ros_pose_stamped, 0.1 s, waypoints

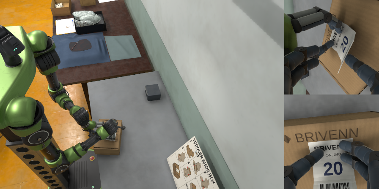R 391 -8 109, -4 1 -100, -21 -98 0, 26, tips 0 -22 145, 12 20 146, -12 21 146. L 331 8 163, 72 3 -69, -69 -3 -72, 41, tips 0 30 145, 12 -28 146, -12 -28 146. Base. Camera 430 -758 1444, 13 62 -77, 98 -17 3
right_pose: {position: {x: 0.3907, y: -0.0078, z: 0.1088}, orientation: {x: -0.994, y: 0.105, z: 0.023, w: 0.003}}
right_gripper: {position: 0.0257}
right_thumb: {thumb_x: 0.0000, thumb_y: -0.0219, thumb_z: 0.1451}
right_index: {index_x: 0.0115, index_y: 0.0204, index_z: 0.1462}
right_middle: {middle_x: -0.0115, middle_y: 0.0215, middle_z: 0.1462}
left_pose: {position: {x: 0.3307, y: 0.0077, z: 0.1629}, orientation: {x: -0.664, y: 0.638, z: -0.271, w: 0.282}}
left_gripper: {position: 0.0412}
left_thumb: {thumb_x: 0.0000, thumb_y: 0.0304, thumb_z: 0.1454}
left_index: {index_x: 0.0115, index_y: -0.0279, index_z: 0.1463}
left_middle: {middle_x: -0.0115, middle_y: -0.0280, middle_z: 0.1463}
base: {forward: 0.0000, left: 0.0000, turn_left: 0.000}

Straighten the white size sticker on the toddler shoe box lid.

right_pose: {position: {x: 0.3892, y: -0.0084, z: 0.0933}, orientation: {x: -0.994, y: 0.105, z: 0.006, w: -0.002}}
right_gripper: {position: 0.0258}
right_thumb: {thumb_x: 0.0000, thumb_y: -0.0217, thumb_z: 0.1450}
right_index: {index_x: 0.0115, index_y: 0.0214, index_z: 0.1467}
right_middle: {middle_x: -0.0115, middle_y: 0.0223, middle_z: 0.1467}
left_pose: {position: {x: 0.3278, y: 0.0079, z: 0.1550}, orientation: {x: -0.662, y: 0.637, z: -0.274, w: 0.286}}
left_thumb: {thumb_x: 0.0000, thumb_y: 0.0305, thumb_z: 0.1454}
left_index: {index_x: 0.0115, index_y: -0.0281, index_z: 0.1462}
left_middle: {middle_x: -0.0115, middle_y: -0.0281, middle_z: 0.1462}
base: {forward: -0.0001, left: 0.0002, turn_left: 0.000}
